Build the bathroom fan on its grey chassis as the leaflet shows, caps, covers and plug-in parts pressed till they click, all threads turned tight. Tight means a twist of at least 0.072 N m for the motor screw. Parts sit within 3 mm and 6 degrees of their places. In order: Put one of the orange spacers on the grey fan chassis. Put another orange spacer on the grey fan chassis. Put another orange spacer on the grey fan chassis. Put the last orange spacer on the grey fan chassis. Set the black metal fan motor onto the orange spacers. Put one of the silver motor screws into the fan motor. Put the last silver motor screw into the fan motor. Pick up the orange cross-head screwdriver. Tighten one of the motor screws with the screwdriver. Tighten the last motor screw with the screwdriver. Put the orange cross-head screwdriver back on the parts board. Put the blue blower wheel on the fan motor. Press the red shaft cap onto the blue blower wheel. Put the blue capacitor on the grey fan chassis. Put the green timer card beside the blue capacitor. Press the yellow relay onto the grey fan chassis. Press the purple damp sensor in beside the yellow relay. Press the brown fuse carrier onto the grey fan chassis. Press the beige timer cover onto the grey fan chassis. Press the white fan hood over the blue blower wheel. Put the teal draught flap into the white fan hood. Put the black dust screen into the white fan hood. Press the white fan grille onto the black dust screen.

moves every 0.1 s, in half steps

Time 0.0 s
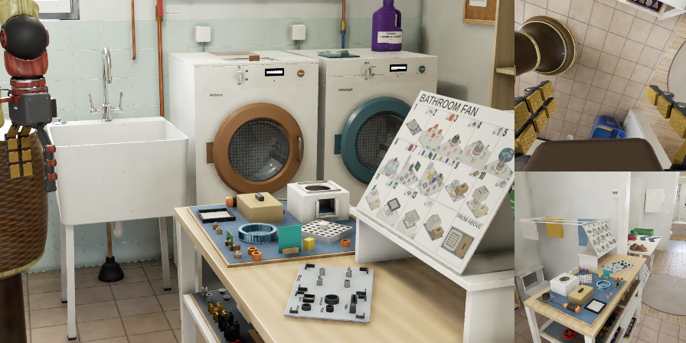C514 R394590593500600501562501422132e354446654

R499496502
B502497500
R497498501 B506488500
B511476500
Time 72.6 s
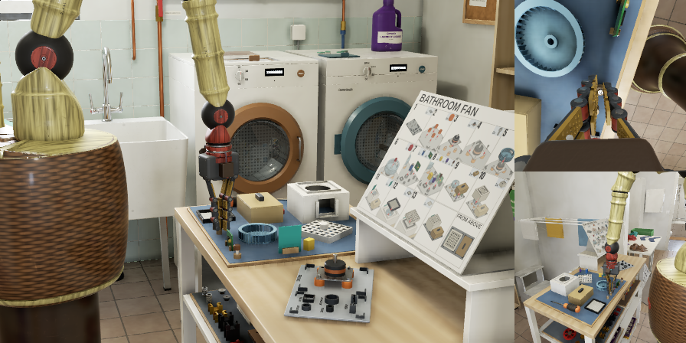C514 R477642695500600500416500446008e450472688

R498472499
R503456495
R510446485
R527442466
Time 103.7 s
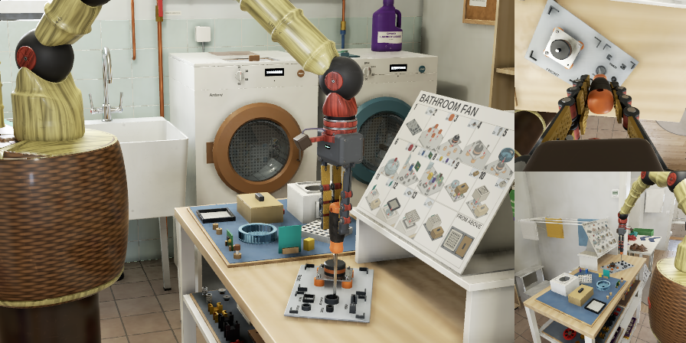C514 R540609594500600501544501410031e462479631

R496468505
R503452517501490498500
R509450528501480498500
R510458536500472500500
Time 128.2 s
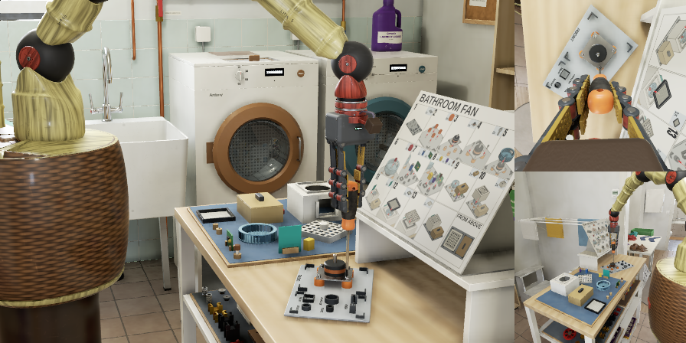C514 R547603612500600500586500551031e464476642

R499508502500542500500
R497506501500588500500
R497504501500610500500
R499504497502614501500
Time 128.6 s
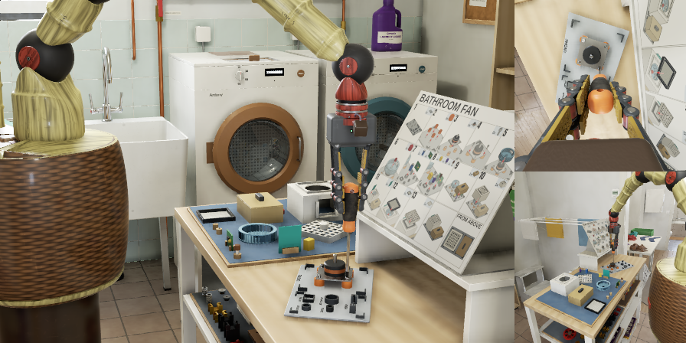C514 R548604612500600500600500504031e464477642

R495502497503616499500
R494502499501618498500
R496502500500616500500
R496502498502616501500
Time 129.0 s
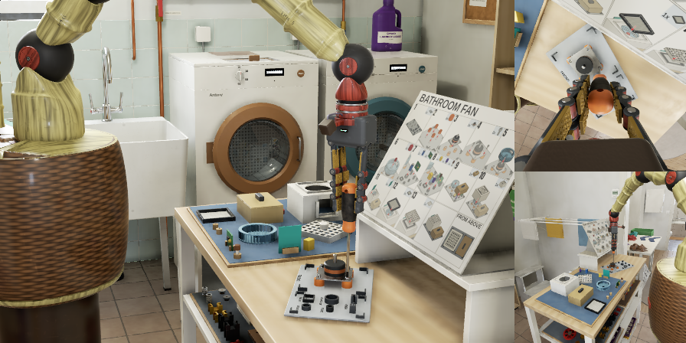C514 R548604612500600500570499429031e464477642

R496502498502616501500
R492502498503616499500
R491502500501616498500
R490502502501616498500
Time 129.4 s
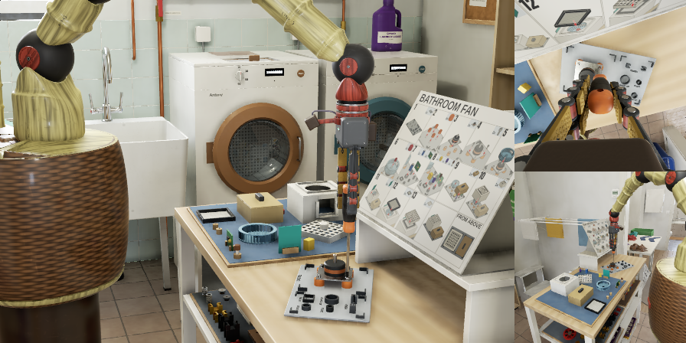C514 R547604611501600500495500400031e464477641

R493502501502616501500
R495502502502616501500
R495502502502616501500
R491502500503616499500
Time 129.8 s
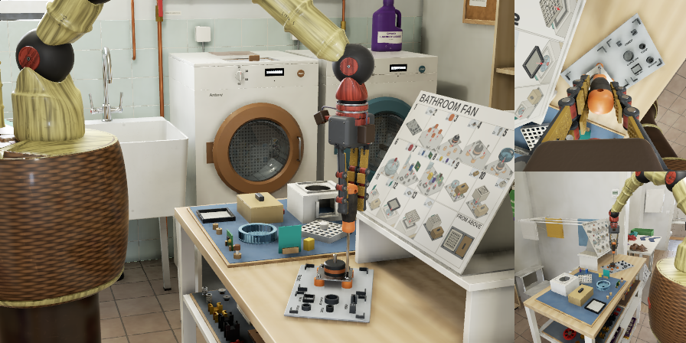C514 R547604611500600499423499436031e464477642

R493502501503618499500
R493502501503618499500
R491502505501616498500
R493502506501616498500
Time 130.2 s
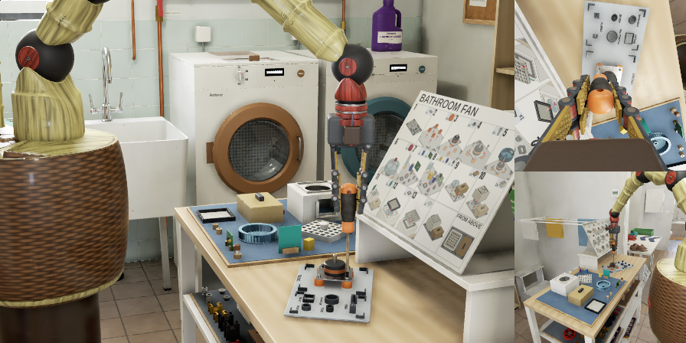C514 R547604611500600500401500514031e464476641

R493502506501616498500
R498502504502616501500
R496502505503616499500
R496502503503608499500
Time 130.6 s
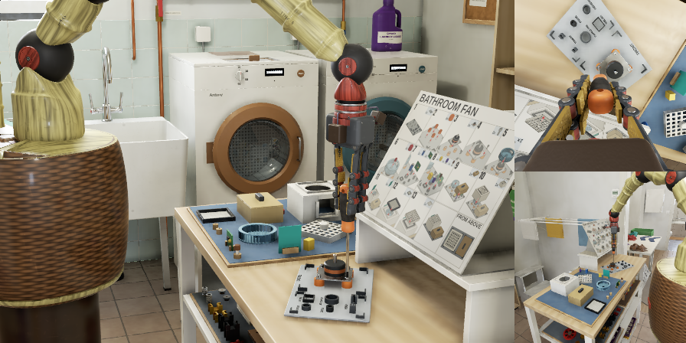C514 R547604612500600500443500582031e464477642

R494502504501570498500
hold
R496502503500506500500
hold
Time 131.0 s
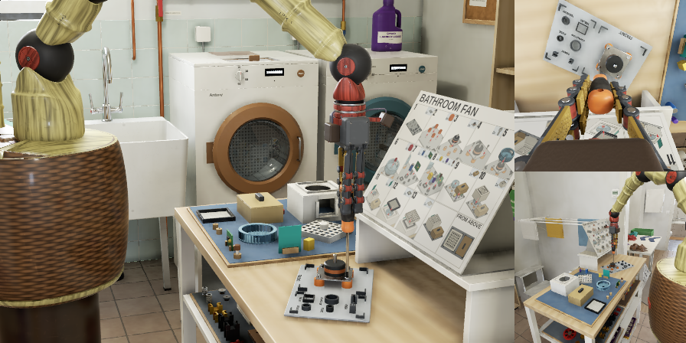C514 R546604612500600499471501596031e464476642

hold
R496494500
R493486501501494498500
R494486499501456498500
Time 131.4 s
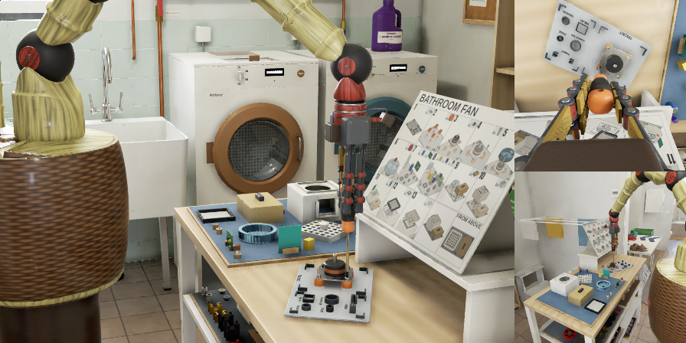C514 R546604612500600500470500595031e463476642

R496488500500412500500
R496494498499390502500
R501496498499386502500
R499496497500386500500
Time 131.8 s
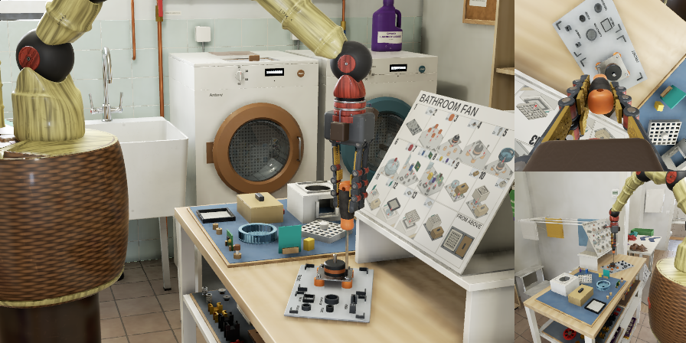C514 R546603612500600500415500552031e463476642

R499496497500386500500
R499494497500386500500
R497494501498386499500
R497494501498386499500
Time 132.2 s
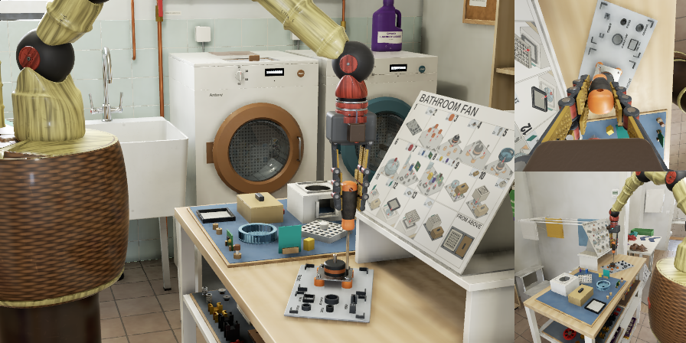C514 R547603611500600500404500473031e464476641

R498496499500384500500
R498496499500384500500
R500496500500386500500
R500496500500386500500
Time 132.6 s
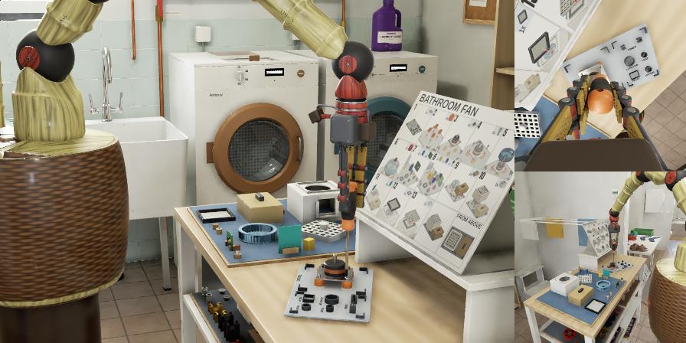C514 R547603611500600500455500411031e464476641

R498494504498386499500
R496496503498386499500
R496496505498386499500
R497496501500384500500
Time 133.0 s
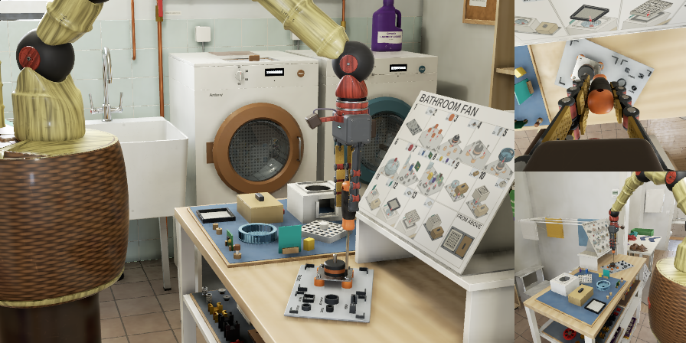C514 R547603612500600500535500406031e464476642

R497496501500384500500
R497496501500386500500
R496496505498386499500
R496496505498386499500
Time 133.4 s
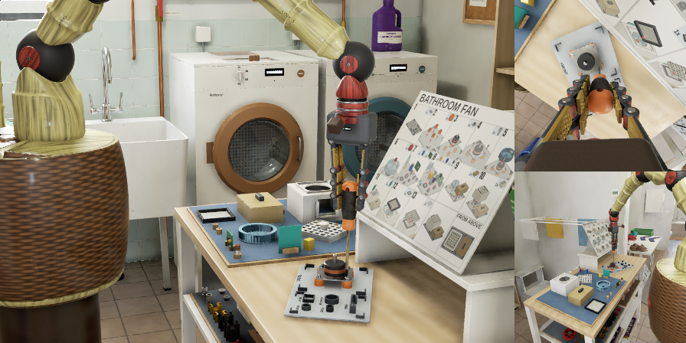C514 R547603612500600500593500463031e464476642

R494494504498386499500
R496494500500386500500
R496496500500392500500
R496504500500430500500
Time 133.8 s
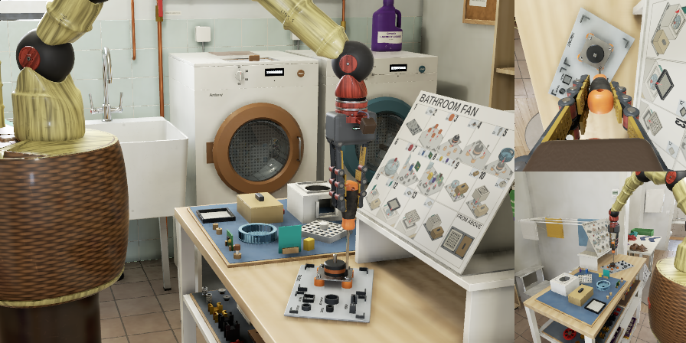C514 R547603613500600500591500542031e464476642

R497512501500480500500
R497510501500542500500
R497506501500588500500
R496504500501612498500
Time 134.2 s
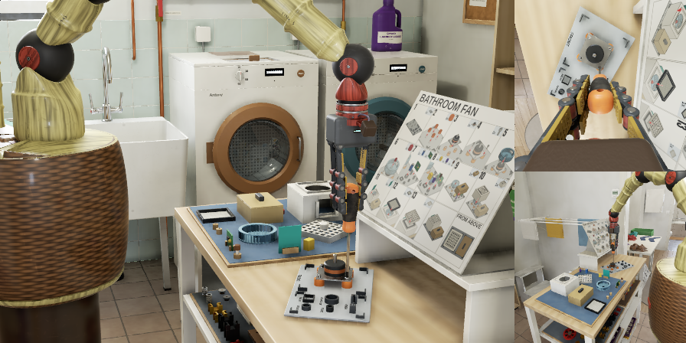C514 R548604613500600500597500524031e464477642

R496504500501616498500
R499504497502616501500
R496504498502616501500
R496504498502616501500
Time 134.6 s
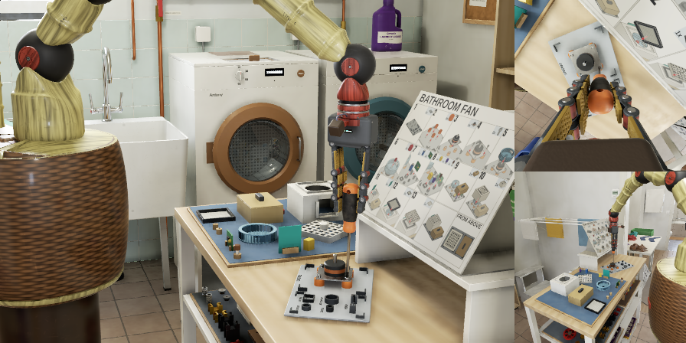C514 R548604612500600500584500445031e465478641

R491504500501616498500
R491504500501618498500
R495504497502618501500
R496504500502616501500
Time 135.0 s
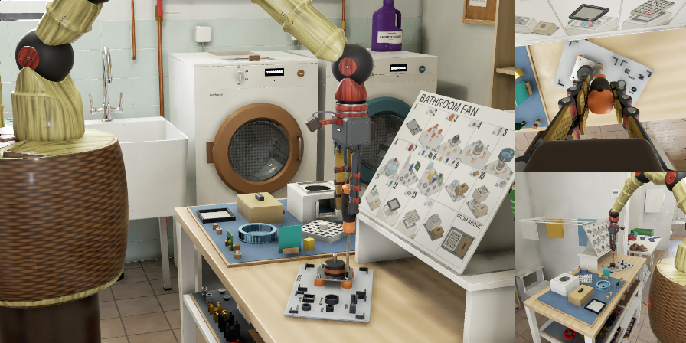C514 R548604612500600500515499401031e464477641

R494504499502616501500
R490502502501616498500
R491502500503616499500
R491502500503616499500
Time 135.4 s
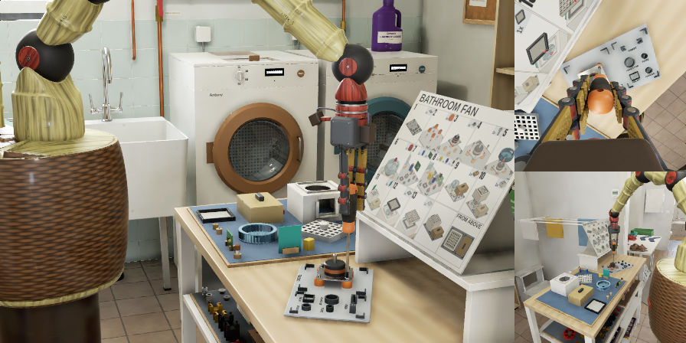C514 R547604611500600499438500422031e464477641

R491502500503618499500
R490502502503618499500
R494502504502616501500
R496502505502616501500
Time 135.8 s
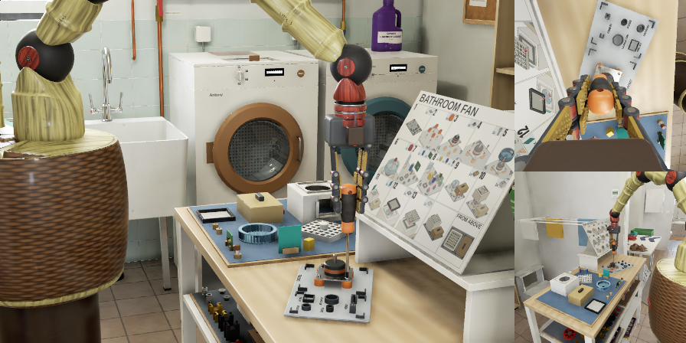C514 R547604611500600500400500493031e464477641

R496502505502616501500
R493502506501616498500
R493502506501612498500
R494502504501588498500
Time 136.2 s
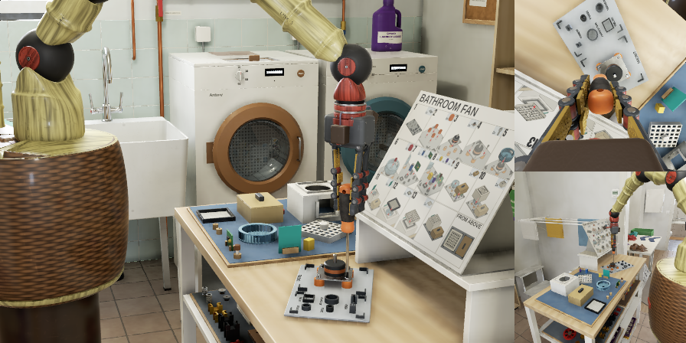C514 R546604612500600499426501567031e464476642

R498496499500470500500
hold
hold
R496496500
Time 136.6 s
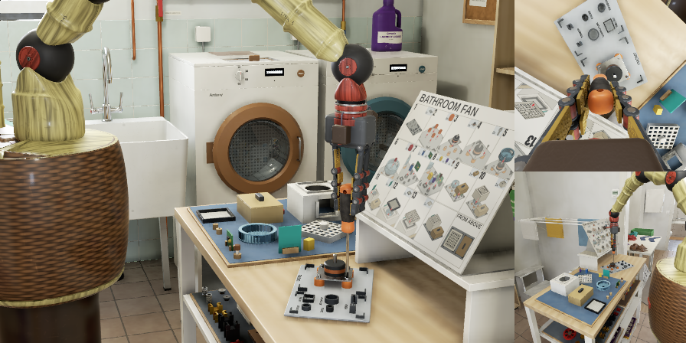C514 R547604612500600500418500557031e464477641

hold
R494496499501504498500
R495494502501512498500
R496488505500514500500
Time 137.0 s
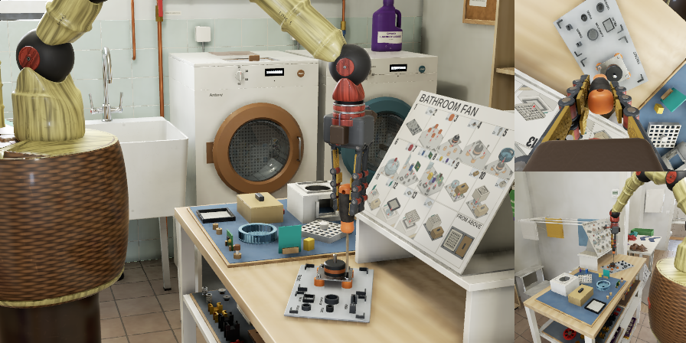C514 R546604612501600500420501560031e463476641

R497474505
R496456505
R490432506
R486426511502494501500
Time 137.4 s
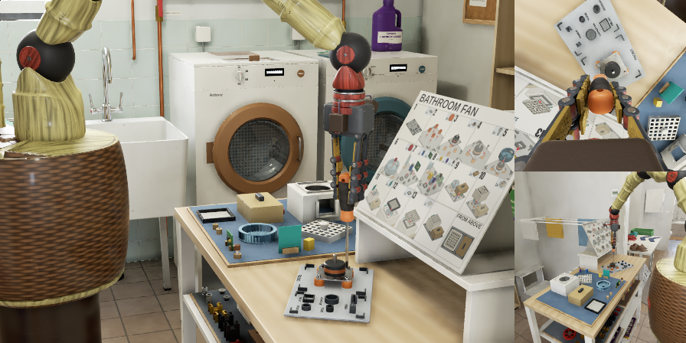C514 R546597613500600500422500563031e461471643

R480436524500482500500
R475460530500472500500
R474480532500466500500
R475494530502464501500
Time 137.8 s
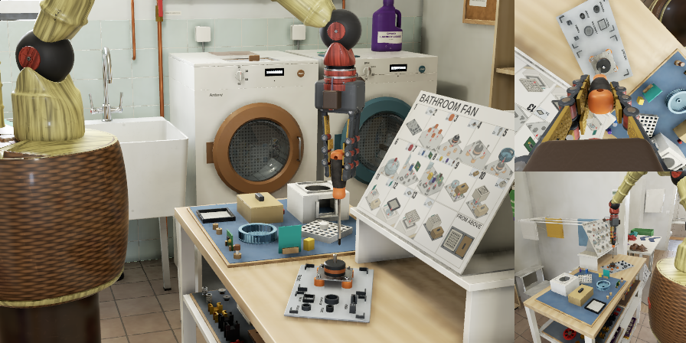C514 R542588618501600500412501548031e455464647

R471504533500464500500
R471508533500464500500
R473510534500466500500
R477516531499470502500
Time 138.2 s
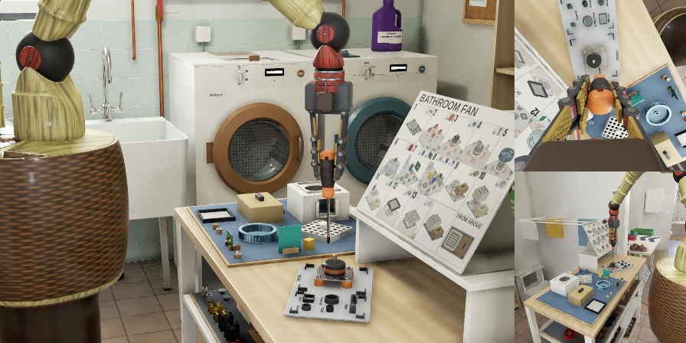C514 R537590625501600500403501524031e452461650

R478524523500482500500
R487522514
R493510506
hold
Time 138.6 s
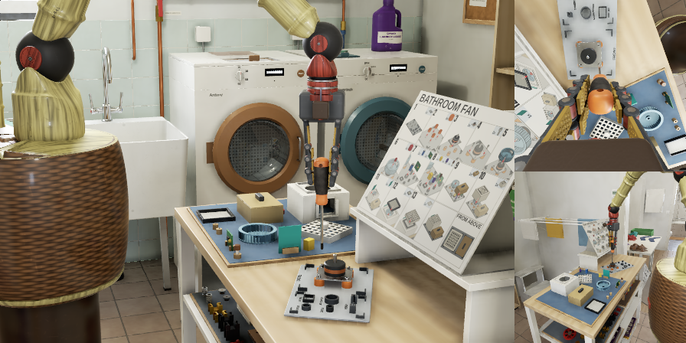C514 R534595628501600500401501516031e453462651

hold
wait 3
R496494500
hold
hold
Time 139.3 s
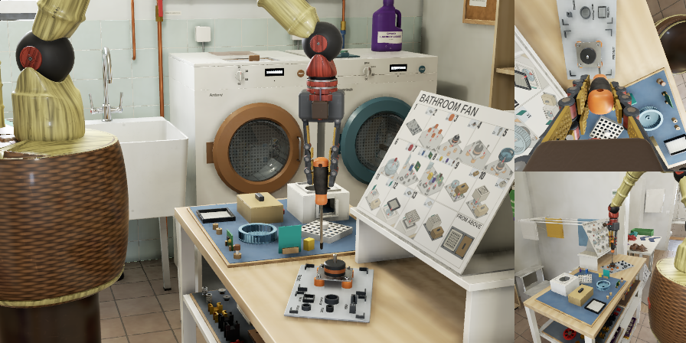C514 R534594628501600500401501516031e452461651

hold
R498510499
R501524498
R503534499499500502500
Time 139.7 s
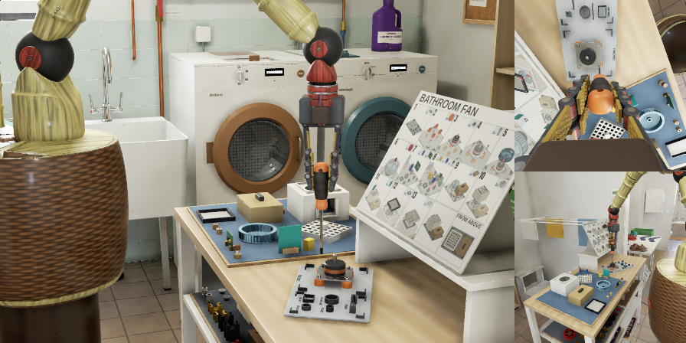C514 R534598628500600500401500516031e454463651

R503530499499492502500
R501516498500456500500
R497502496501416498500
R494494499499396497500
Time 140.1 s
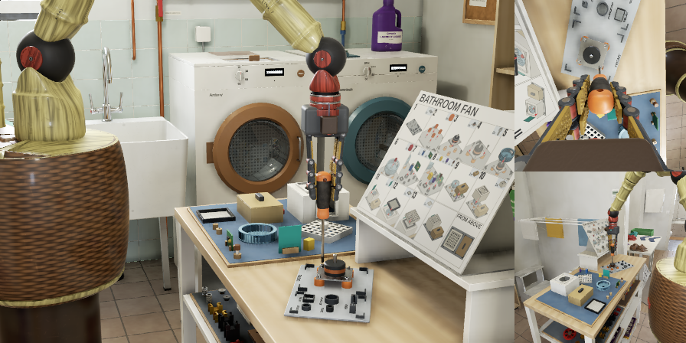C514 R535602628500600500403500476031e456466650

R496494500498392499500
R501494503497392501500
R504496500499392502500
R500498500500392500500
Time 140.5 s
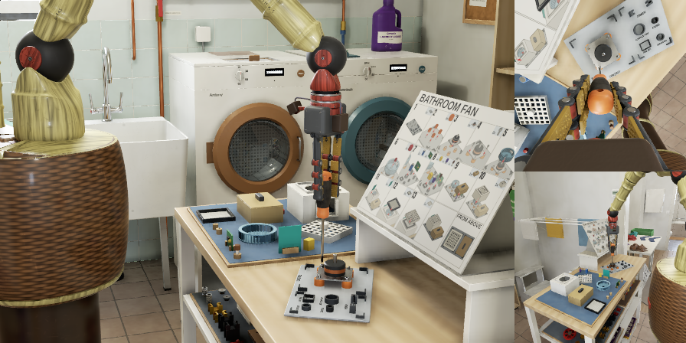C514 R536602628500600500448500415031e457466650

R498496499500392500500
R498494499500392500500
R499494502500392500500
R499496502500392500500
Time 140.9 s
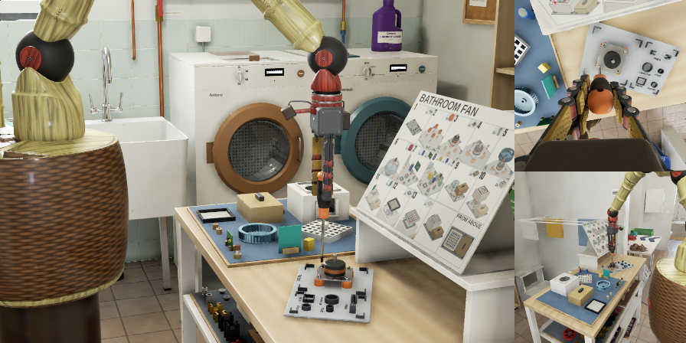C514 R536602628500600500523500403031e457467650

R497496505498390499500
R497496505498390499500
R497496501500392500500
R496496500500392500500
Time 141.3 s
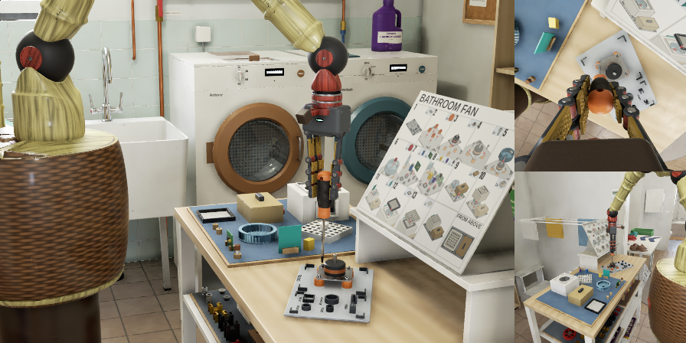C514 R536602628500600500585500448031e457467650

R497496501500392500500
R496496505498392499500
R496494503500392500500
R495496502500390500500
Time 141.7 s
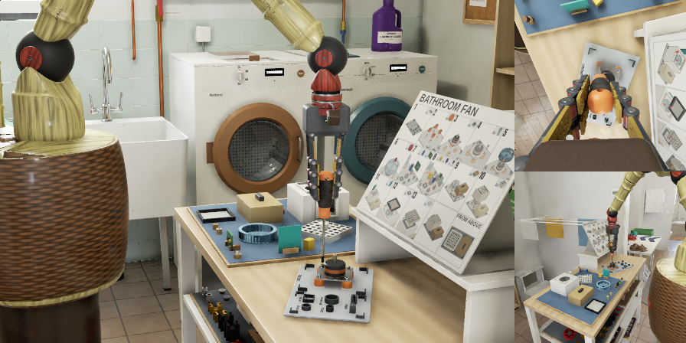C514 R536602629500600500597500524031e457466650

R495496502500398500500
R496502500500436500500
R497506501500476500500
R497508501500496500500
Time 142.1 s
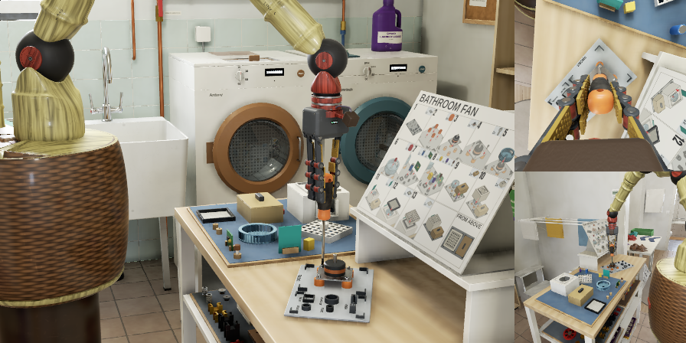C514 R536603629499600500581501559031e457467650

R496504500501506498500
R496504498501546498500
R496504498501588498500
R498502499498612499500
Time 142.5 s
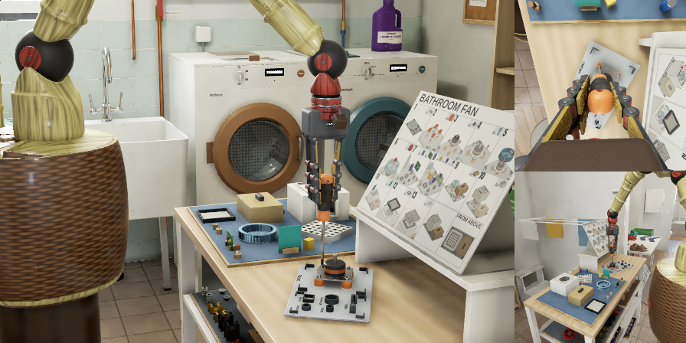C514 R536603629500600501598500521031e458468650

R498500499498616499500
R498500499498616499500
R498500495500614500500
R498500495500614500500
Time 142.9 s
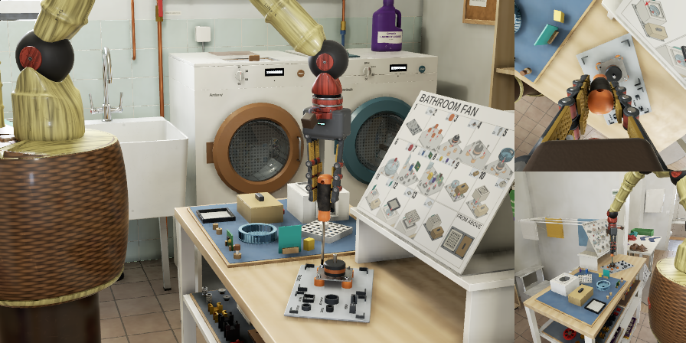C514 R536603628499600501582501443031e458468650

R496500498498616499500
R495500497498616499500
R495500497498616499500
R494500499498616499500
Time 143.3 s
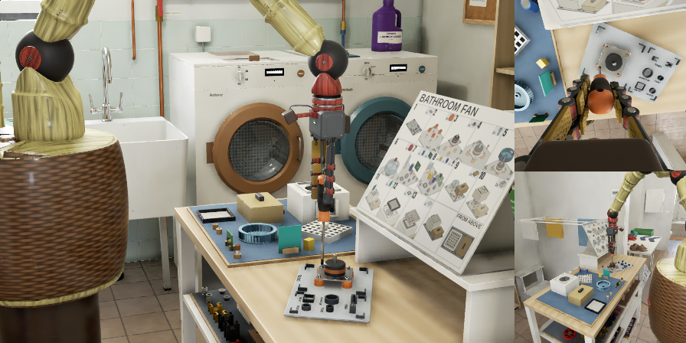C514 R536603628500600501513501401031e458468649

R494500499498616499500
R493500497500616500500
R490500498501616498500
R494500499500616500500
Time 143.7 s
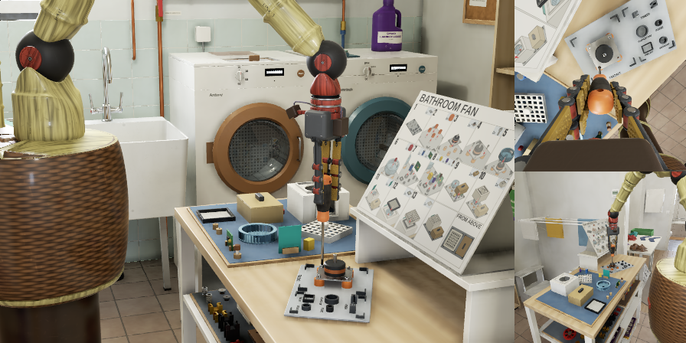C514 R535604628500600501436501424031e457468649

R492498503498616499500
R491498505498616499500
R495498502500614500500
R496498500502614501500
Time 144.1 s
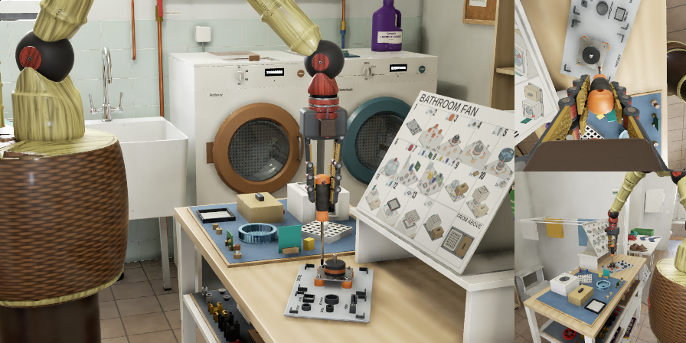C514 R535604628500600500400500496031e457467650

R497498501502616501500
R496498503500616500500
R495498506498614499500
R497498505498614499500
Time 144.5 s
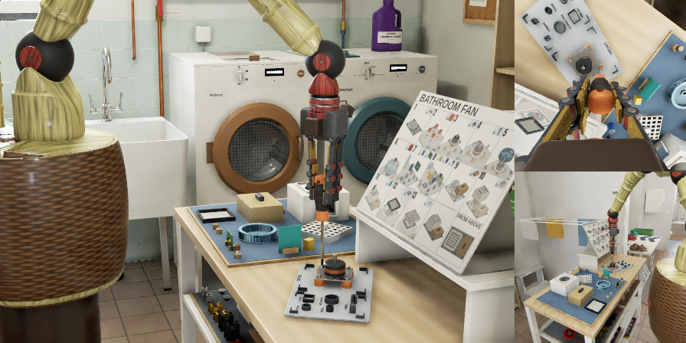C514 R535604629500600500430500571031e457467650

R499498502500606500500
R497498501501568498500
R496498498501528498500
R496498500
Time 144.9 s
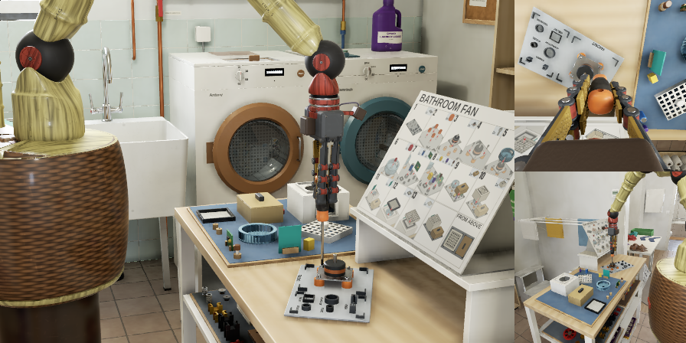C514 R535604629500600501465499594031e457467650

hold
hold
R497492501
R496488503498492499500
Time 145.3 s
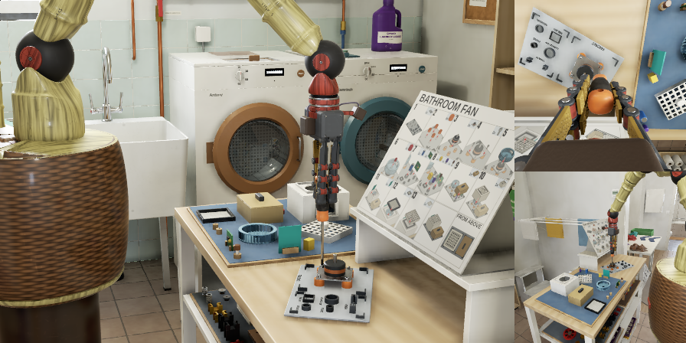C514 R535603629500600500464500593031e457467650

R497486501498454499500
R496490498500412500500
R495494497500388500500
R497496496500386500500
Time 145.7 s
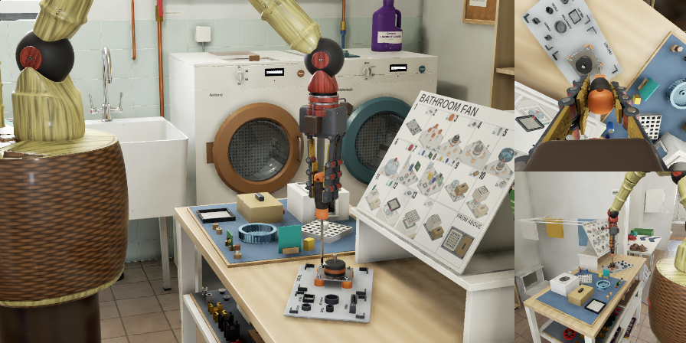C514 R535602629500600500416500555031e456466650

R498496495500386500500
R501496498499386502500
R499496497500386500500
R498494499500386500500
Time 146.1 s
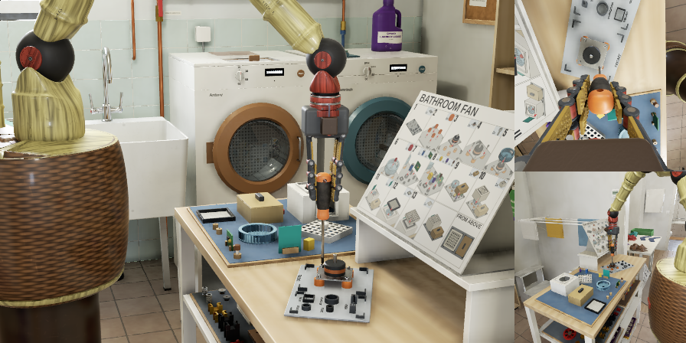C514 R535603628500600500403500476031e457467650

R496496498500386500500
R497494501498384499500
R499496502498384499500
R500496500500386500500
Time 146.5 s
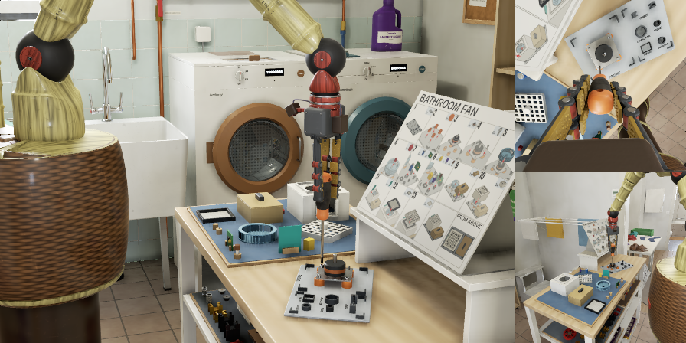C514 R536602628500600500453500412031e457467650

R500496500500386500500
R500496500500386500500
R496496503498386499500
R496496503498384499500
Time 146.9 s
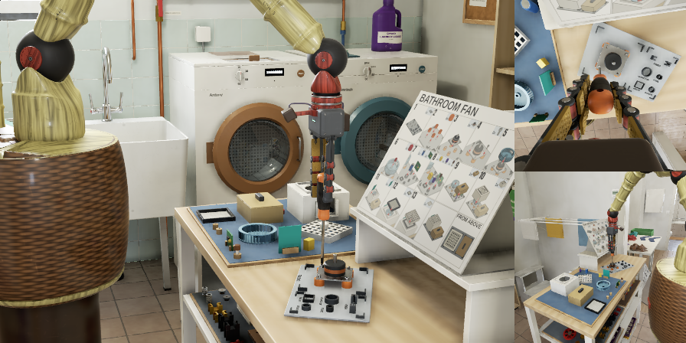C514 R536603628500600500533500406031e457467650

R499496502500384500500
R499496502500386500500
R497496501500386500500
R496496505498386499500
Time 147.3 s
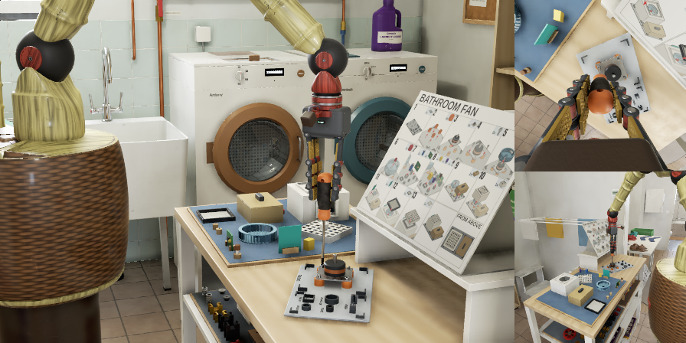C514 R536603628500600500592500461031e457467650

R495494506498386499500
R496494503500386500500
R495496502500384500500
R496498500500392500500
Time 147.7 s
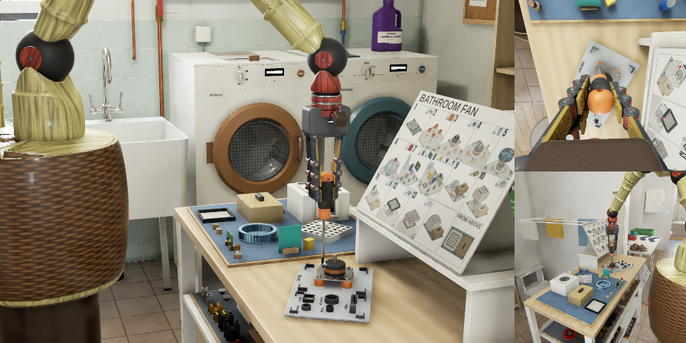C514 R536603629500600500591500541031e457467650

R496504500500432500500
R497508501500482500500
R497506501500542500500
R498504499498588499500
